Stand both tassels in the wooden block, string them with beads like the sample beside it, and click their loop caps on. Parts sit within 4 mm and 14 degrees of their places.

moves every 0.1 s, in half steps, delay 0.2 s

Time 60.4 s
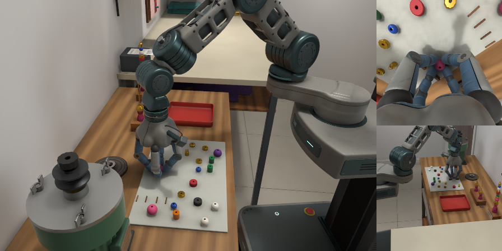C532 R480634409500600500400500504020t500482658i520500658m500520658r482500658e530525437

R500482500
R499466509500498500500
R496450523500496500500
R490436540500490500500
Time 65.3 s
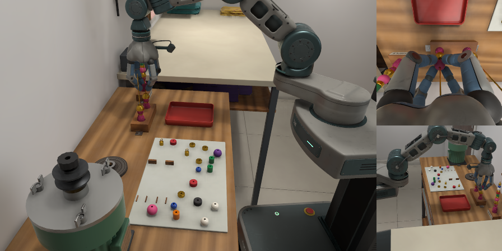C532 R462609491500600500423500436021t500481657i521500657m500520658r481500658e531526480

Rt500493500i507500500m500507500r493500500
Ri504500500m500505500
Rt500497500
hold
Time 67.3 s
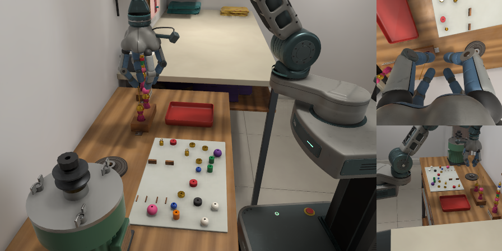C532 R468589450500600500412500453034t500474658i526500657m500527657r473500658e538515462

R513540398500510500500
R515540397498510501500
R516540399498510501500
R514540400498512501500
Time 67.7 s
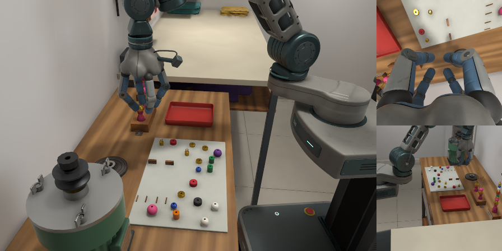C532 R471597428500600501408500460034t500474658i526500657m500527657r473500658e537515452

R514542400500512500500
R514542400500510500500e484524444
R514542400500510500500e484530444
R512542401498510501500e485526441
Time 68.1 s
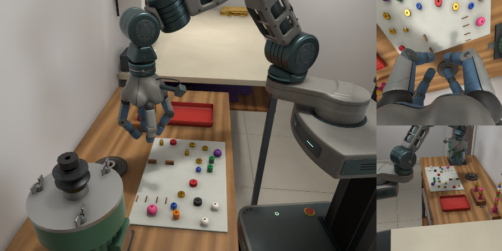C532 R474606407500600500405500468034t500474658i526500657m500527657r473500658e535517441

R514540400498510501500e486524437
R514540400498510501500
R511534409500508500500
R508528424
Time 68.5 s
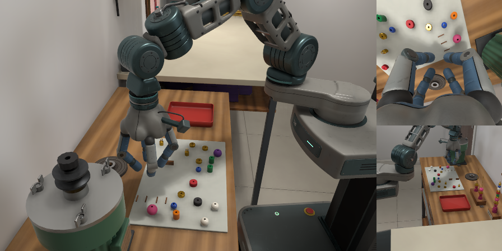C532 R477615386500600500403500475034t500474658i526500657m500527657r473500658e531523428

R507518448
R505508479
R501502497
hold
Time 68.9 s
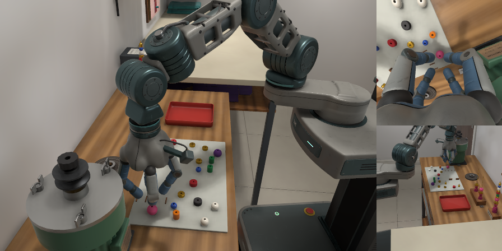C532 R479620372501600501403501477034t500474658i526500657m500527657r473500658e529528416

hold
R500528500
R500558500
R500562500
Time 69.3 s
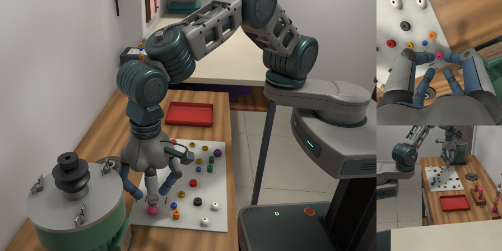C532 R479620372500600500403500477034t500474658i526500657m500527657r473500658e529528416

R500546500
R501530502
R501520502
R500510500
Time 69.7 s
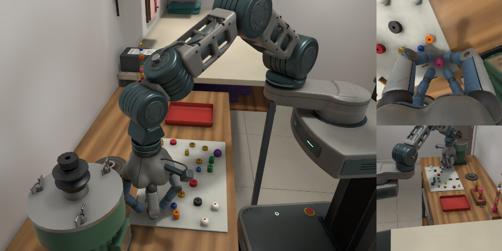C532 R479632372501600500403501477034t500474658i526500657m500527657r473500658e527532414

hold
hold
Rt500505500i495500500m500496500r506500500
hold
Rt500505500i495500500m500496500r506500499
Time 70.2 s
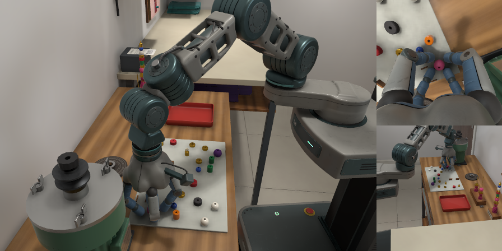C532 R479634372500600500403500477034t500474658i526500657m500527657r473500658e526533413

Rt500505500i495500500m500496500r507500499
Rt500505500i495500500m500496500r506500499
Rt500505500i495500500m500496500r505500500
Rt500501500i499500500m500499500r501500500
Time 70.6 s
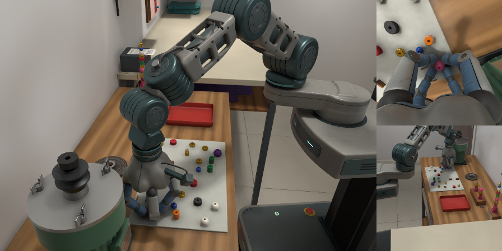C532 R479634372500600500403500477022t500480658i520500658m500522657r480500658e526534413

Rt500504498i494500497m500496498r506500497
hold
hold
R501494502t500503498m500496498
R501482502
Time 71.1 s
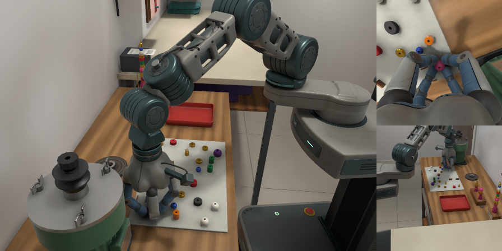C532 R479634372500600500403500477020t500482658i519500658m500521657r481500658e526533413

R497466510
R494452524500498500500
R491442547500494500500
R487440570500490500500
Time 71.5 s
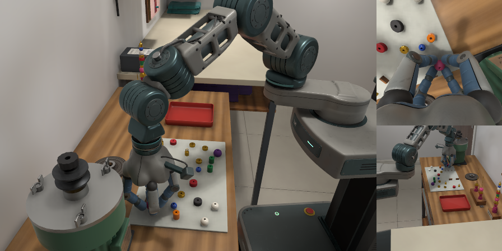C532 R479629373500600500403500477020t500482657i519500658m500520657r481500658e527532414

R484444584500488500500e513472566
R482448589500486500500
R482450591500486500500
R483452593502486499500
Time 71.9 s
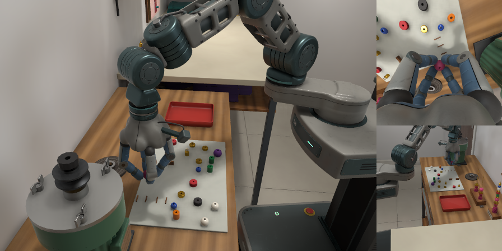C532 R476617388500600500405500470020t500482657i519500658m500520657r481500658e530525425

R483452593502486499500
R481454594501486497500
R481456594499486498500
R481458594500486500500
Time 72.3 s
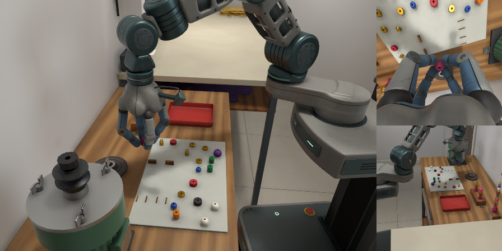C532 R472607407500600500408500460020t500482657i519500658m500520657r481500658e533519438

R484458595502486499500
R482458595502486499500
R481460594500486500500
R480462596500486500500
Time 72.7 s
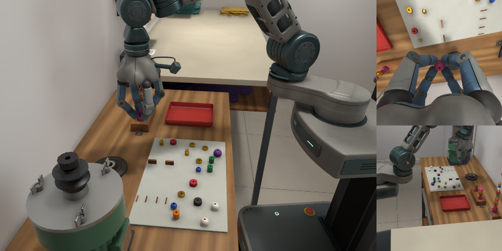C532 R468598427500600500413500451020t500482657i519500658m500520657r481500658e534516448

R482462595502486499500e500510543
R482464595502486499500e495510541
R482466595500486500500
R482470591500488500500
